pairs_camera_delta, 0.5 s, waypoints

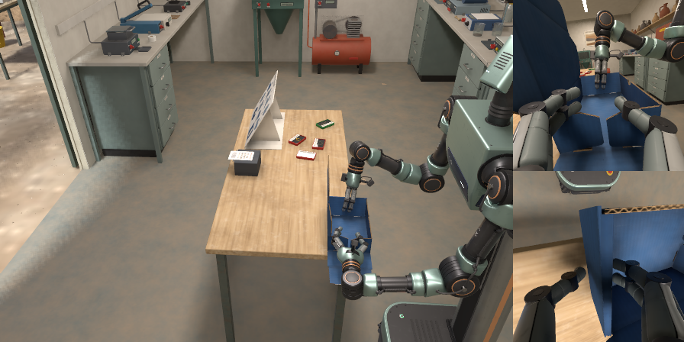R 367 143 1755, -16 94 29, -14 27 -95, 36, tips 0 -27 145, 12 26 146, -12 27 146. L 334 228 1552, 13 -57 81, 98 18 -3, 48, tips 0 32 145, 12 -34 147, -12 -33 146. Base. Camera 1955, -4 -83 -56

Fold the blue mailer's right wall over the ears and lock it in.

R: position x=+0 y=+13 z=+5 rotation rx=+7.2 ry=+0.7 rz=-2.8 grip=-2 thumb thumb_x=+0 thumb_y=+0 thumb_z=+0 index index_x=+0 index_y=-3 index_z=-1 middle middle_x=+0 middle_y=-1 middle_z=+0 | L: position x=+0 y=+9 z=+3 rotation rx=-0.4 ry=+0.3 rz=-0.5 grip=+4 thumb thumb_x=+0 thumb_y=+3 thumb_z=+0 index index_x=+0 index_y=+0 index_z=+0 middle middle_x=+0 middle_y=-2 middle_z=+1 | base forward=+0 left=+0 turn_left=+0.0
